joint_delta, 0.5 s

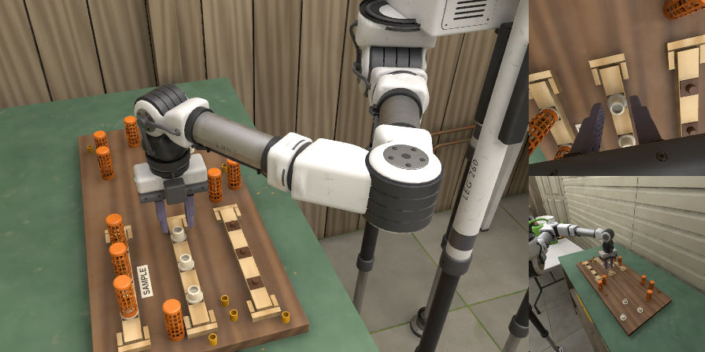R joints -69 93 89 122 87 90 37, 649 59 70, 0 0 -100, -100 -1 0, 34. Torso joints 636. Base. Camera 708 753 702, -24 -75 -62, -95 30 0

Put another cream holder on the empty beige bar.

R639514484550479504311500 T499
